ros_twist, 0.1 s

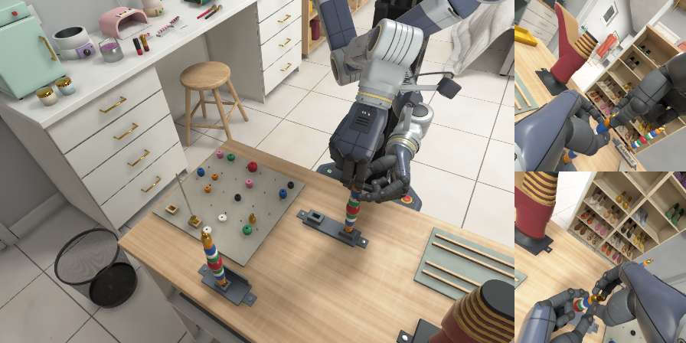R 561 126 192, 0 0 -100, 100 -2 0, 8, tips 15 35 124, 24 60 125, 5 57 124, -10 40 58, -21 40 53. L 558 130 155, 78 -60 -18, -61 -80 0, 5, tips 15 -33 124, 15 -62 125, 7 -45 63, -10 -43 56, -22 -41 51. Base. Camera 992 237 652, -55 -45 -71, -55 83 -9

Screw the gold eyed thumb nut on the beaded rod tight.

right_twist: {linear: {x: 0.001, y: 0.005, z: 0.000}, angular: {x: 0.00, y: 0.00, z: -0.76}}
right_gripper: {position: 0.000}
right_thumb: {thumb_x: 0.000, thumb_y: 0.000, thumb_z: 0.000}
right_index: {index_x: 0.000, index_y: 0.000, index_z: 0.000}
right_middle: {middle_x: 0.000, middle_y: 0.000, middle_z: 0.000}
right_ring: {ring_x: 0.001, ring_y: 0.008, ring_z: -0.012}
right_little: {little_x: 0.000, little_y: 0.000, little_z: 0.000}
left_twist: {linear: {x: 0.000, y: 0.000, z: 0.000}, angular: {x: 0.00, y: 0.00, z: 0.00}}
left_gripper: {position: 0.000}
left_thumb: {thumb_x: 0.000, thumb_y: 0.000, thumb_z: 0.000}
left_index: {index_x: 0.000, index_y: 0.000, index_z: 0.000}
left_middle: {middle_x: 0.000, middle_y: 0.000, middle_z: 0.000}
left_ring: {ring_x: 0.000, ring_y: 0.000, ring_z: 0.000}
left_little: {little_x: 0.000, little_y: 0.000, little_z: 0.000}
cmd_vel: {linear: {x: 0.000, y: 0.000}, angular: {z: 0.00}}
